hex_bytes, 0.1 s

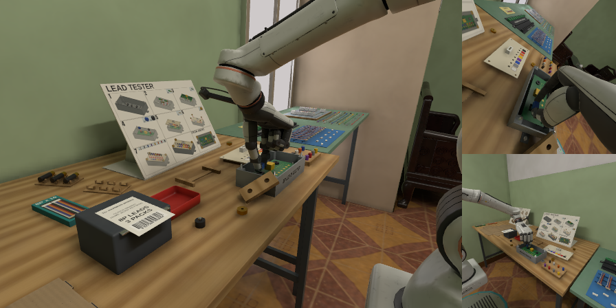R 93 255 716, 6 100 4, 63 -7 78, 5, tips 18 45 175, 23 80 177, 10 64 89, -15 61 79, -32 59 72. Base. Camera 317, 1 31 95, 100 -2 0

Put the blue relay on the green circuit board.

800800800800800800FFF800800800800800800800800800800800800800800800800800800
